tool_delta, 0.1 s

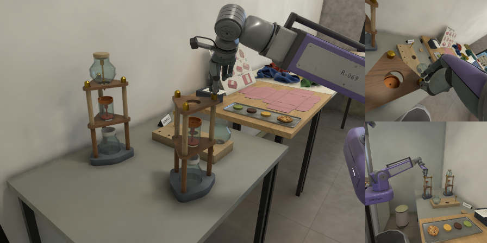R 103 245 823, 0 100 0, 2 0 100, 7, tips 15 37 122, 24 59 122, 6 58 123, -8 31 79, -18 32 70. Base. Camera 587, 1 40 92, 100 -2 0

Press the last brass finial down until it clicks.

R500500502500500500497t500503499i500500500m500498499r500500499l500500500 B500500500
